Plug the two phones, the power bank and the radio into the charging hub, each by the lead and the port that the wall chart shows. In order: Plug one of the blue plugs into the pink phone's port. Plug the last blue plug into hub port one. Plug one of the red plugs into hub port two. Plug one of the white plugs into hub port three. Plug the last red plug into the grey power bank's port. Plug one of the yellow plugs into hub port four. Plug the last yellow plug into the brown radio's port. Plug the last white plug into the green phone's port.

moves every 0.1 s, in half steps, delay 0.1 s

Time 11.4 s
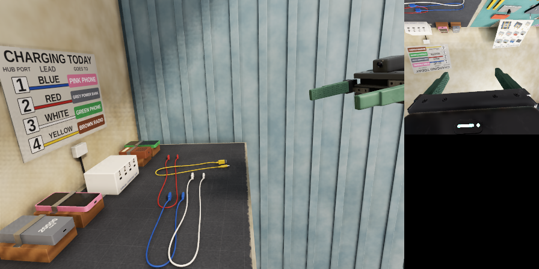C515 R553511351402514488512500401110e622440289

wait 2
R499504497501498498500
R500508493506494494500
R497514489508488491500
R497520485511484488500
R498526483515480486500
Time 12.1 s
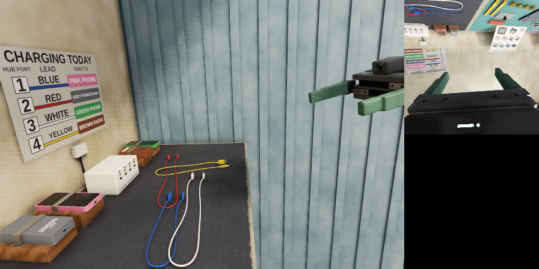C515 R552514349403519483518503402110e623440289

R502528480520476481500
R505532480524472479500
R505536480528468479500
R505536482532464479500
R508536486536460477500
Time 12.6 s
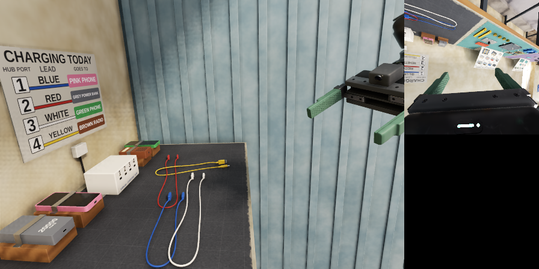C515 R553522344415541466544518412110e628439294

R509536492541458477500
R508534498543454481500
R504528505545452482500
R500522512548448484500
R495516518552446486500
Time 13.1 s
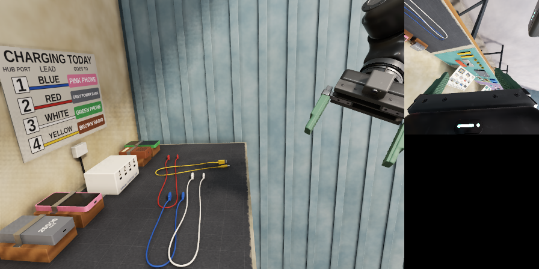C515 R555531343442570458579535449110e632438301

R485510522553444489500
R477508524551446492500
R468506523551446495500
R461502519550446497500
R453496514548446500500
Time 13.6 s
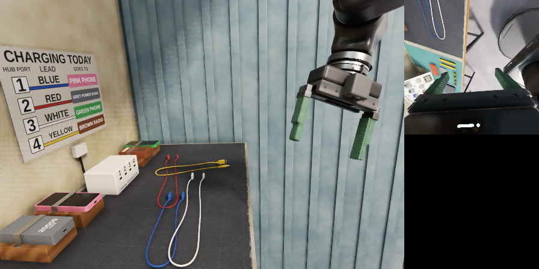C515 R550533349468591474592536513110e633437310

R446488510545448502500
R440484505544450504500
R437480497541450505500
R437476489537452507500
R437474485534456508500
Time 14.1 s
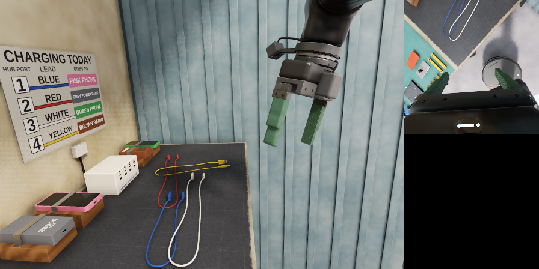C515 R534529350472596499572521566110e629436317

R442474481530460508500
R448476477526464508500
R454478476523470508500
R463480476518474508500
R470484480513480505500
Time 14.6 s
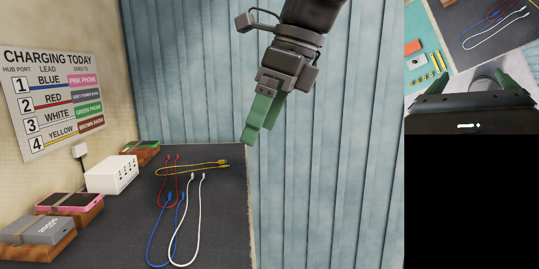C515 R520523344464592513544505590110e626436320

R480488486509486505500
R489494491505492503500
R495496497
R498498499
hold
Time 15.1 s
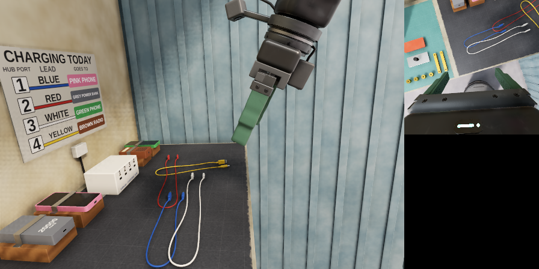C515 R516521342461591515536500593110e625435321

hold
B501498500
B503493502
B507485505
B512476508
B517467510
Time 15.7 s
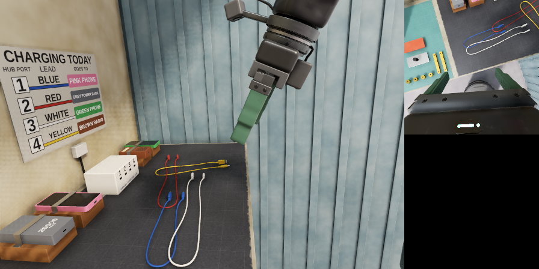C515 R516521344461591515535500594110e624435324

B520460513
B523454515
B526448517
B529444518
B530440519
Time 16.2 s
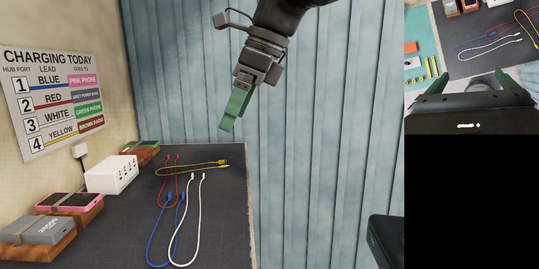C515 R512521363460591513530500595110e621435348

B531438519
B532437520
B532438520
B531440520
B529443519
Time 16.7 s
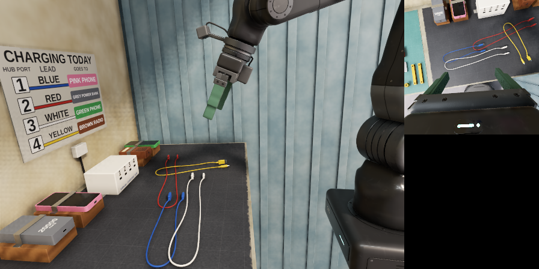C515 R504521391459591510523500597110e614435384

B527446517
B524451515
B521457513
B518464512
B514472509
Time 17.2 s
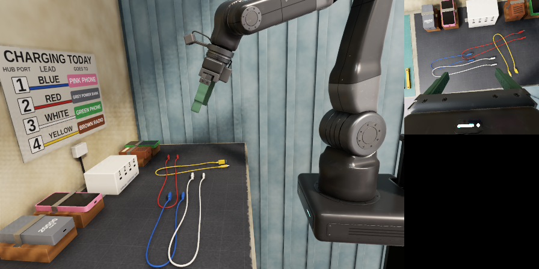C515 R496521414459591507517500598110e606435414

B510481506
R502500497 B505489503
hold
hold
hold
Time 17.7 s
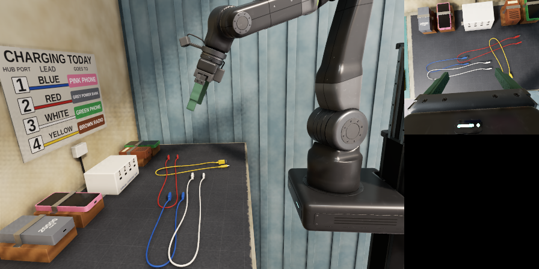C515 R493521422458591506515500599110e603435423

hold
hold
R500502500
R500512500e500512500
R500526500e500528500
R502540501e500540500
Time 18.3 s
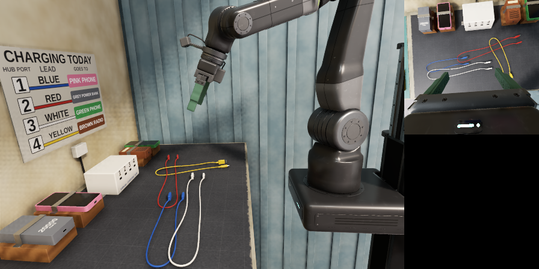C515 R493522421458591506515500599110e603436423

R500550500e498542499
R500552500e496542500
R500546500e498542499
R500540500e500542500
R500542500e500542500
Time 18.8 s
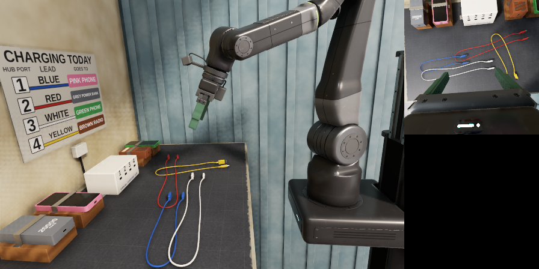C515 R493534421458591506515500599110e603447423

R500540500e500542500
R500540500e500542500
R500540500e500542500
R500540500e500542500
R500536500e502542501
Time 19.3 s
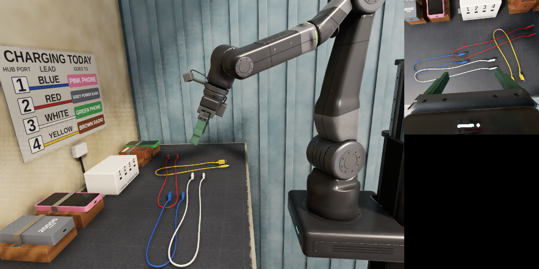C515 R493546421458591506515500599110e603458423

R502526501e506540501
R502512501e504524500
hold
hold
hold
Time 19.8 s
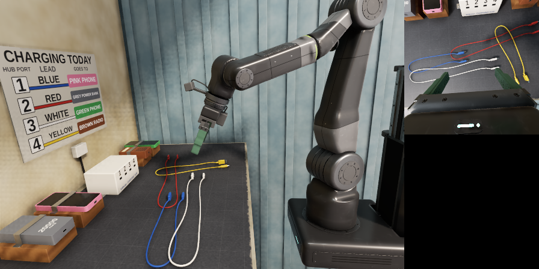C515 R493551421458591506515500599110e603466423

hold
R497508501500508500460
R492514502500516500460
R487520502500524500460
R487522502500530500500
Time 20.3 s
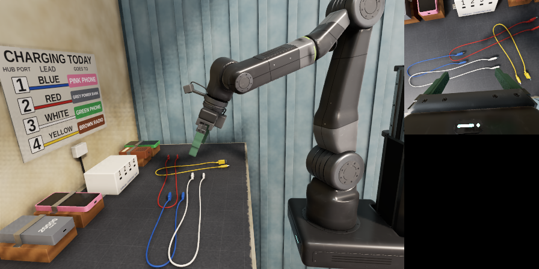C515 R492553422459591510523500597110e602466423

R487522502500534500460
R487522502500536500460
R487522502500536500460
R487524502501534503460
R487524502501534503460
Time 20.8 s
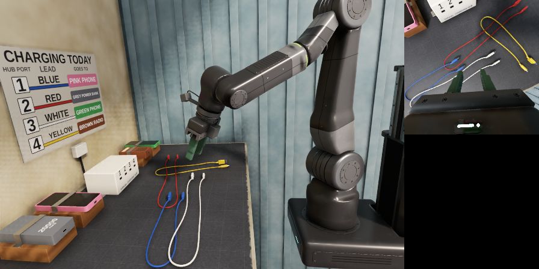C515 R488559422464591522553500585030e592466420

R487522502500536500500
R487522502500536500500
R487524502500534500500
R487522502500534500500
R487522502500536500500
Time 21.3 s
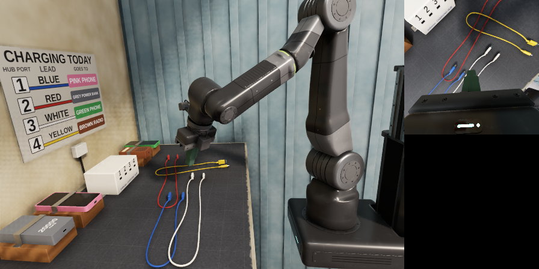C515 R485566422473591533577500563000e580467416

R489522503500536500500
R487522502500534500500
R489524503500534500500
R489524503500536500500
R489522503500536500500
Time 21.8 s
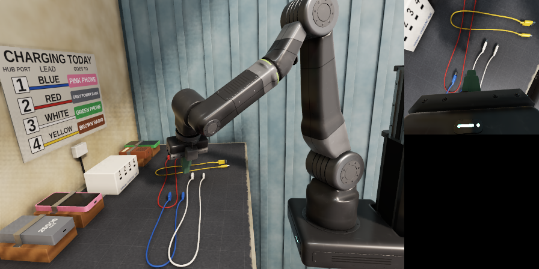C515 R481572423485591540594500535000e568469412

R489522503500534500500
R489522503500534500500
R490522501500534500500
R492522502500526500500
R495518501500518500500
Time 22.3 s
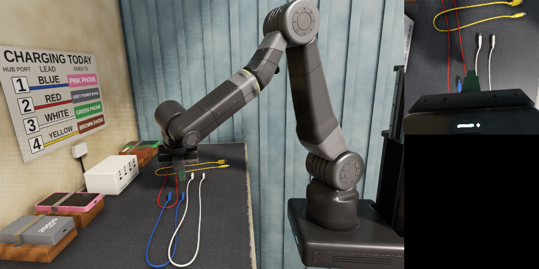C515 R478578423499591542600499504000e556474408

R497510501
hold
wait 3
R503498502
hold
hold
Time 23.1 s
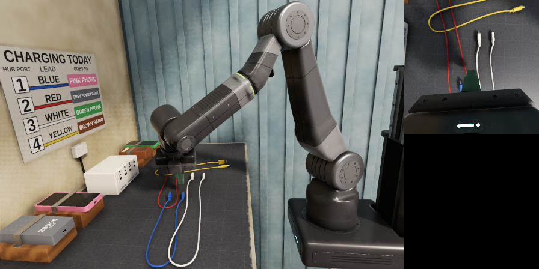C515 R477580424501591542600499498000e552475407

hold
R502518501501500503500
R503536502
R503538502
R506526501
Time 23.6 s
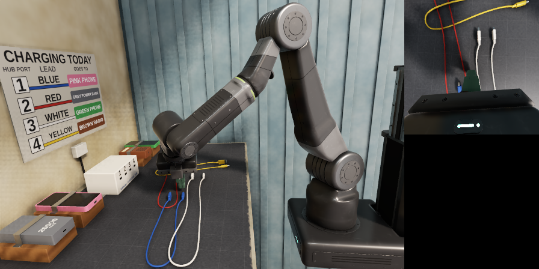C515 R478585424500590543600500498000e550476407

R522514499
R535504495
R540500482
R537500468
R525498457
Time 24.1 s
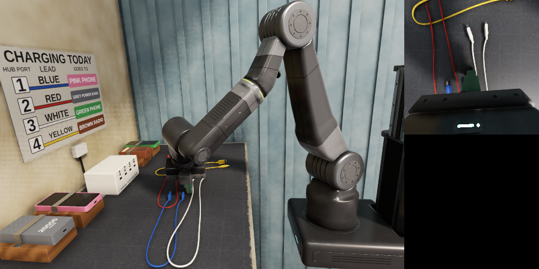C515 R484588421500590543600501498000e553475406

R514496455498500499515
R501484470
R484474491
R451474504
R428484509
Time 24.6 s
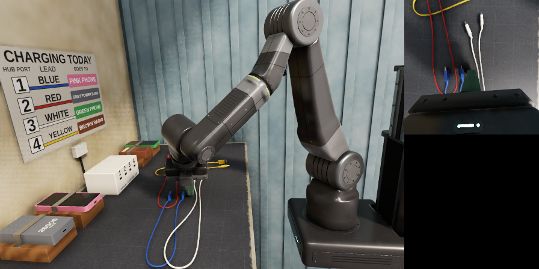C515 R484584414500591542600500498006e555475403

R446494506
R480496502
hold
hold
R502500501
